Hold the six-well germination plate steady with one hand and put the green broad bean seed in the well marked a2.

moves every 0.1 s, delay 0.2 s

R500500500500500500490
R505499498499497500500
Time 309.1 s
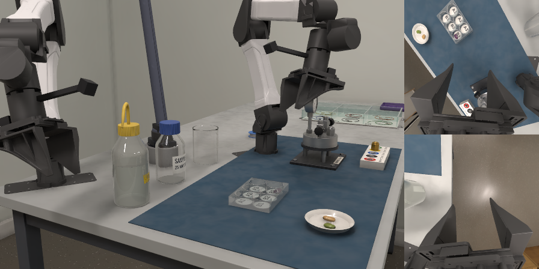C513 R439552408522590464473470409075 L548539483478593471478524594075

R514497494497491499482 L500500500500500500492
R526497491495483499500 L501500494499502498500
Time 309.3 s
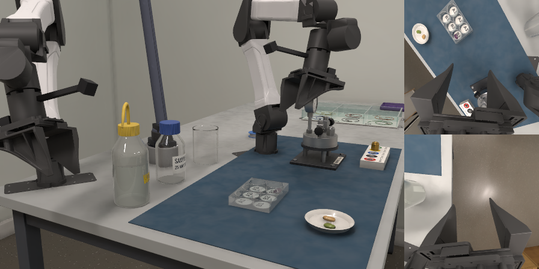C513 R440552408522590464474470408065 L548539483478593471478524594075

R538496489492475499490 L503499483499506494491
R549496487490468499500 L504500469498512488500
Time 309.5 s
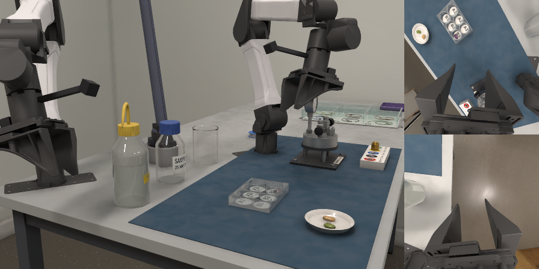C513 R441552408524590464478469408055 L548539483478593471478524594067

R557497486488462498490 L505500455497519483491
R563498485487458498500 L505504444495524479500
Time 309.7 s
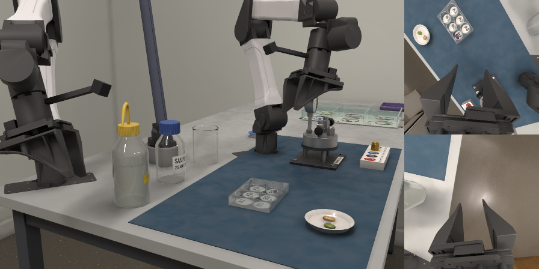C513 R448552406529589464492465407045 L549539480479594471482525595058

R564499487487457499490 L504509437495528476492
R566498490487456499500 L503515434495530474500
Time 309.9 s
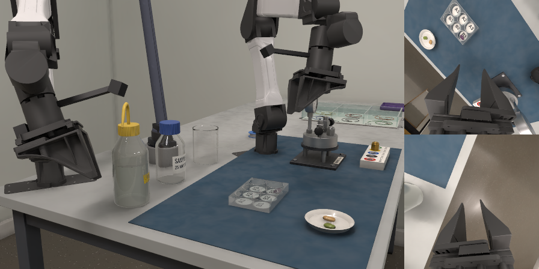C513 R460552403540586467517458411035 L550539470488595472501529596049

R566499494488456499490 L502520433496531473491
R566500502488456499500 L502523434496532472500
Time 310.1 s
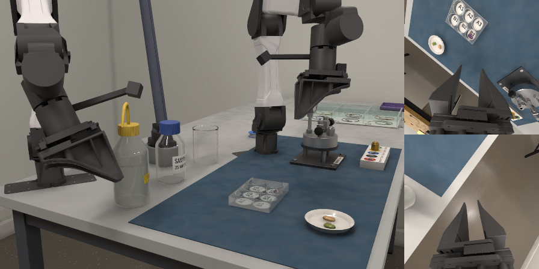C513 R467552402546584471534453418025 L550541462494595471516530594041

R564502511489456500492 L501525434496532472492
R559502523490456500500 L501527435496532473500
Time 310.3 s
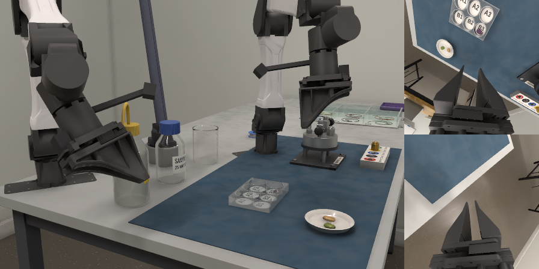C513 R481552401554581479556446437015 L551545449506595468542526587032

R553502533490456501500 L502529436496531473500
R545502543490456500500 L502531437496530473500
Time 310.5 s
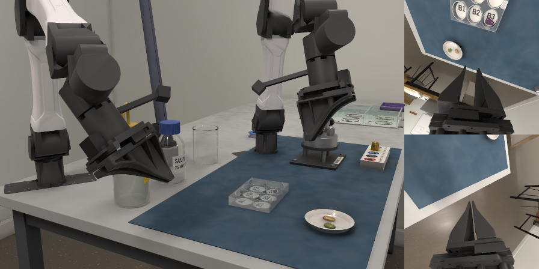C513 R489552402558580485567443452005 L551549441513593465557522579024

R537503551489456500500 L502533439496529474500
R531506555490457500500 L502533446497522480500
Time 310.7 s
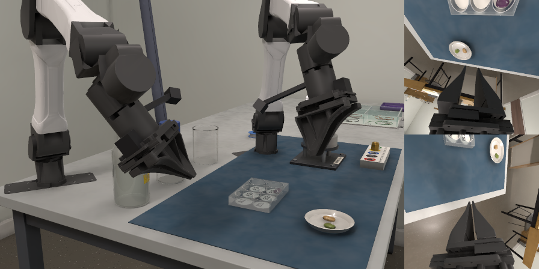C513 R497553408560580495577441474005 L552553430521589460573513567024

R526509555490459500500 L504531456
R522514548492468499500 L504527467
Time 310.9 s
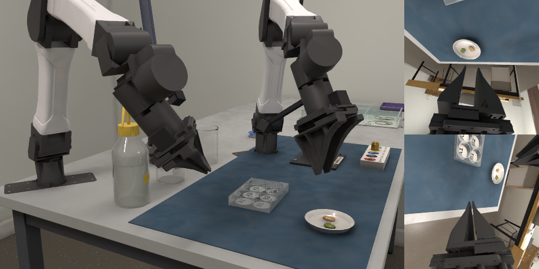C513 R503553416560580505580440498005 L552559421526585454584503554024

R517518539494482499500 L502523476
R513523528 L502518484
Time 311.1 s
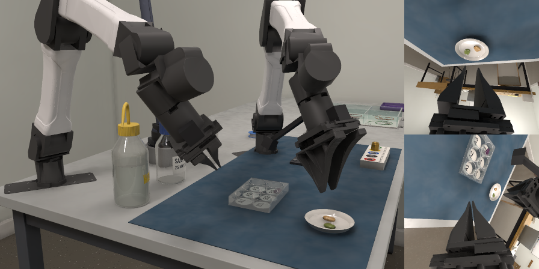C513 R507555425558581513578441520005 L553564414528583452588498548024

R507531520500497501500 L502513489
R502528514501499503500 L502509493
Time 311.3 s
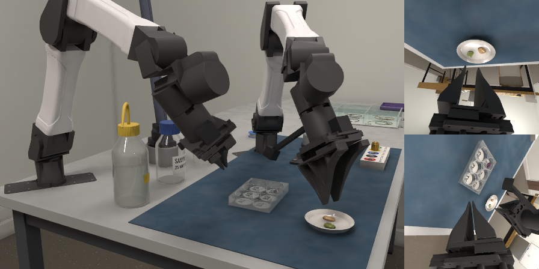C513 R511557431557580516575441529005 L554567411528583452588498548024

R502521508 L502505495
R501514505
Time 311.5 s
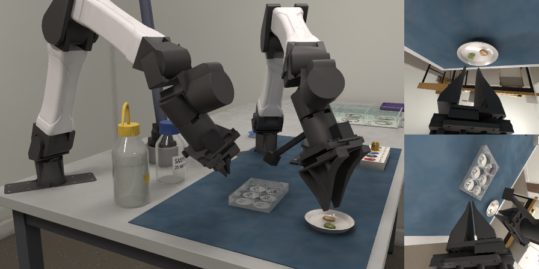C513 R511562434557580517575441530005 L554569410528583452588498548024

hold
hold
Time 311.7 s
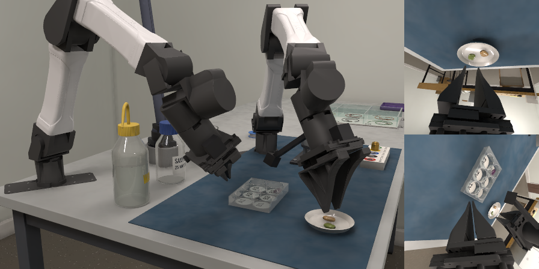C513 R512564435557581517575441530005 L554570409528583452588498548024

L502503496
hold
R501511504 L502506497500501500500
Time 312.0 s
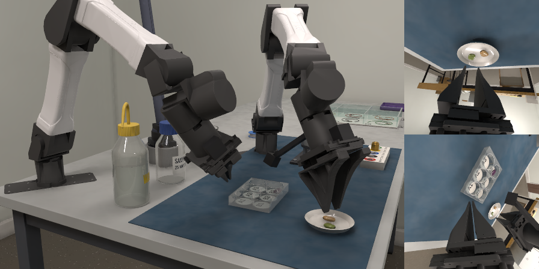C513 R512564435557581517575441531005 L554570409528583452588498548024

R504514506502501502500 L501511499501502500500
R506517508 L500516500501503501500
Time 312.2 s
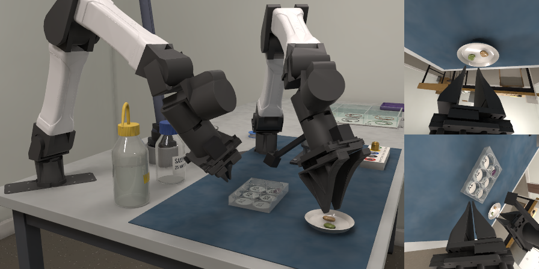C513 R512564435557581517575441531005 L554570409528583452588498548024

R508517509503501502500 L500519501
R507517509 L500520502502502501500
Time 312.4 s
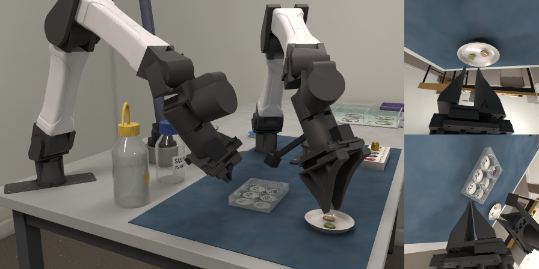C513 R513565436556581517575441530005 L554570409527583451588498547024

R506518509502500502500 L501519502502502500500
R504518507 L501518502502502500500
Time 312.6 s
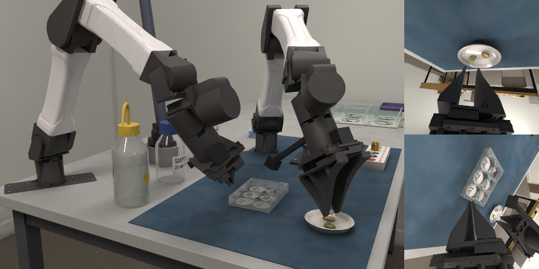C513 R514567437556581518575441529005 L553572409526583451589499546024

R502517505 L501517502
R499516503 L501516502
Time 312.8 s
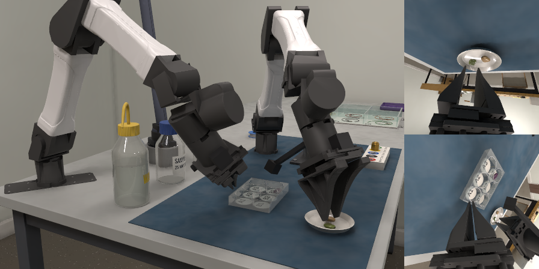C513 R515569439556581519576441528005 L553574409526583451589499545024

R496516502500501503500 L501515504503501501500
R494517502500501505500 L501515505
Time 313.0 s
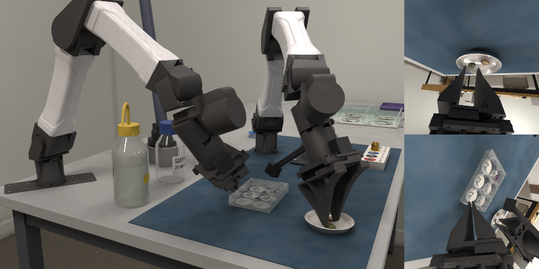C513 R516571439556581519576441528005 L553575409526583451590498544024

R491519501499501507500 L501514506504501501500
R487524501499501509500 L501515507
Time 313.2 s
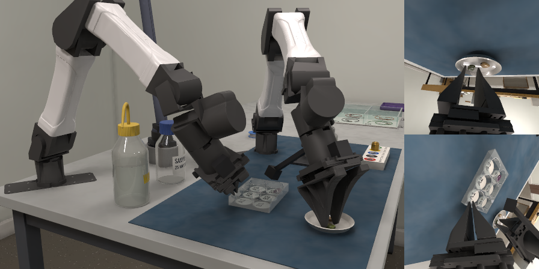C513 R516572439556581519576441528004 L553576409525583451590498544024

R484528500498501511500 L501515508504500501497
R483529501498501512500
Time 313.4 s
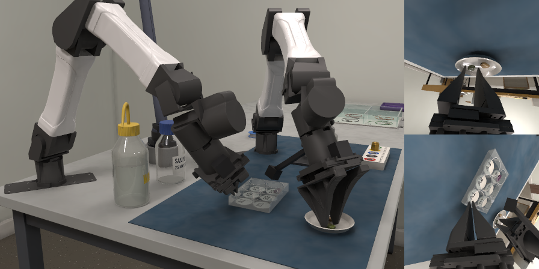C513 R515573439555581519576442528004 L553577409525583451590499543024

L501515508505500501497
hold
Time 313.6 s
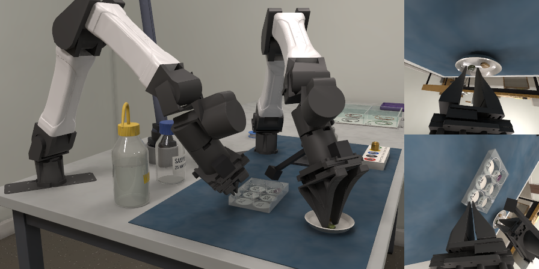C513 R515573439555581519576442529004 L553576409525583451590499544021

L501515508504500501497
hold
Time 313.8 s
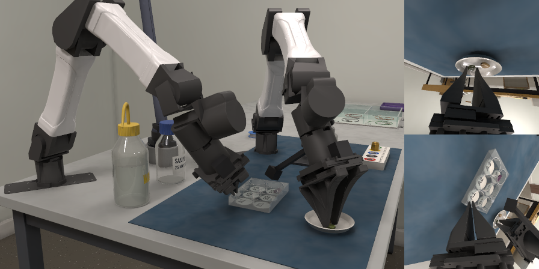C513 R515573439555581519576442529004 L553577409525583451590499544018

L500515508505500501497
hold
